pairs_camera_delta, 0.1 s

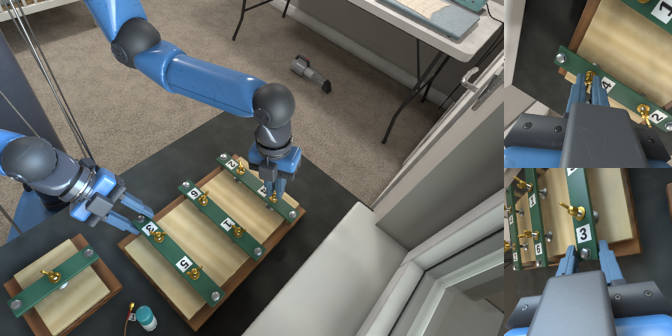R -231 107 643, 62 54 57, -64 77 -4, 33. L 52 49 689, 7 70 72, -91 -24 33, 11. Base. Camera 1521, 14 -58 -80

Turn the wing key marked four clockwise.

R: position x=+0 y=+0 z=+0 rotation rx=-0.1 ry=-0.1 rz=+0.1 grip=-10 | L: position x=+0 y=+1 z=+0 rotation rx=-0.2 ry=+0.7 rz=+0.5 grip=+2 | base forward=+0 left=+0 turn_left=+0.0
